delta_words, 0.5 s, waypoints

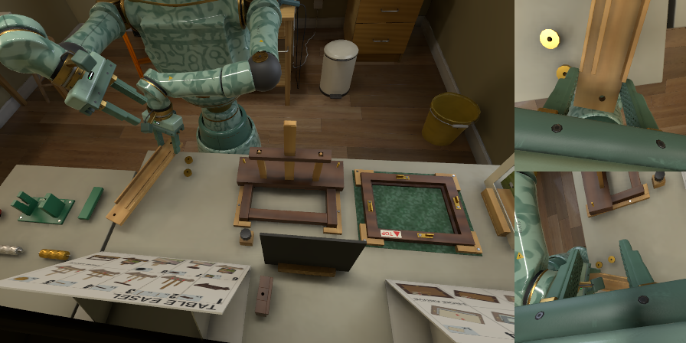R -296 401 467, 58 81 7, -12 18 -98, 46. L -335 658 583, -13 98 -15, -90 -5 43, 52. Base. Camera 1584, -6 81 58, 100 8 0

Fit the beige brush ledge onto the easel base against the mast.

R right 1 tipaway 0 L right 103 up 31 away 63 tipaway 3 cw 44 tipleft 3 close 10 B500500500
